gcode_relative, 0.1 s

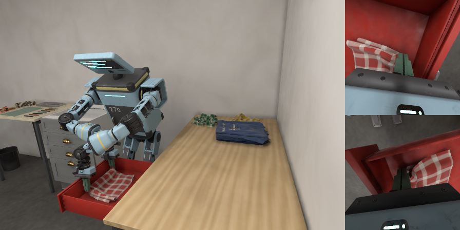R 332 67 743, 0 10 -100, -10 99 10, 2. L 568 92 746, 14 11 -98, 11 -99 -10, 2. Base. Camera 1259 984 1448, -86 -43 -29, -43 90 -5

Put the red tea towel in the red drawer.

T1 G91 G1 X0.5 Y-0.9 Z-1.2 A-0.6 B-0.2 C0.0 S0.0
T2 G91 G1 X-0.2 Y-0.4 Z-1.4 A-0.6 B-0.1 C-0.2 S0.0
